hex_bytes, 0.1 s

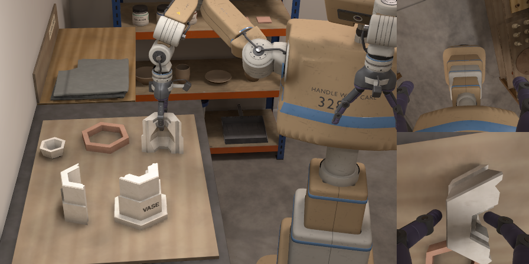R -99 1009 1632, 0 100 0, -7 0 -100, 54, tips 0 -36 146, 0 35 147. L 414 772 1249, 0 100 0, -99 0 17, 126, tips 0 75 146, 0 -74 147. Base. Camera 1122, 1 54 84, 100 -1 0

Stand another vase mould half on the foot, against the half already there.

800800800800800800B6180084D8008007B3800800800800800800800000800800800800800800800800800
